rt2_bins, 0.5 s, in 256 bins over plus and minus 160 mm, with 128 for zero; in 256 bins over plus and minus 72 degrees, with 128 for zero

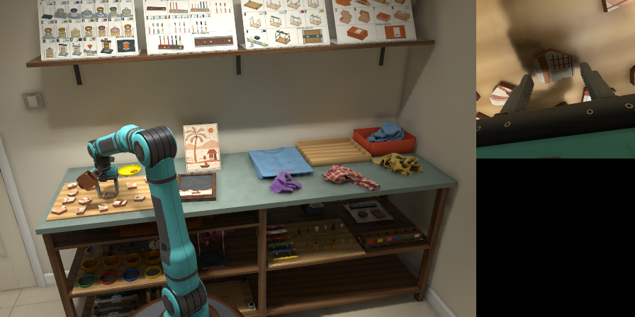R 271 568 39, 0 0 -100, 57 -82 0, 72. Base. Camera -784 -724 905, 79 45 -42, 48 -88 -3

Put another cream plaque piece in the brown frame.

0 128 128 123 128 128 128 88 128 128 128
